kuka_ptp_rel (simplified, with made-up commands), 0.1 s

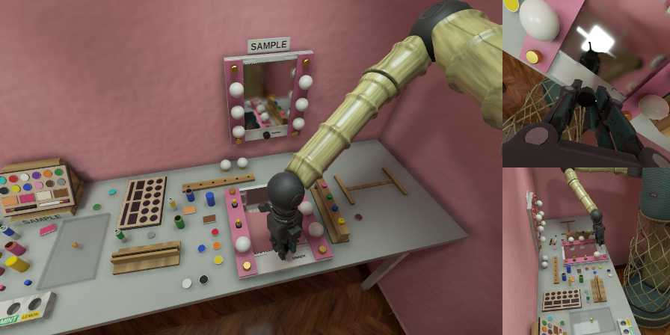R joints 95 66 43 135 67 59 93, 398 -292 896, -13 4 -99, -36 -93 0, 26. Torso joints 846. Camera 284 7 1541, 43 -55 -72, -79 -61 0

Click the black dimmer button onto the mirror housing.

PTP_REL {A1 -0.86, A2 -0.51, A3 -0.22, A4 -0.45, A5 -0.90, A6 -0.66, A7 0.58}
GRIP(0.0)
